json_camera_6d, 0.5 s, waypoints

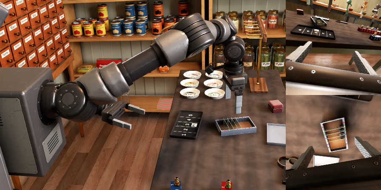R 328 28 1332, 8 90 44, -8 -43 90, 110. L -30 92 1421, 90 28 -34, -43 42 -80, 110. Camera 745, -8 -90 -43
{"right": {"position": [0.328, 0.028, 1.332], "rotation": [-0.993, 0.110, -0.040, -0.084, -0.430, 0.899], "gripper": 0.110}, "left": {"position": [-0.030, 0.092, 1.421], "rotation": [0.077, -0.864, -0.498, -0.434, 0.421, -0.797], "gripper": 0.110}}

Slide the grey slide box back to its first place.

{"right": {"position": [0.326, 0.011, 1.324], "rotation": [-0.992, 0.114, -0.048, -0.092, -0.424, 0.901], "gripper": 0.110}, "left": {"position": [-0.029, 0.093, 1.422], "rotation": [0.076, -0.860, -0.504, -0.435, 0.426, -0.793], "gripper": 0.110}}
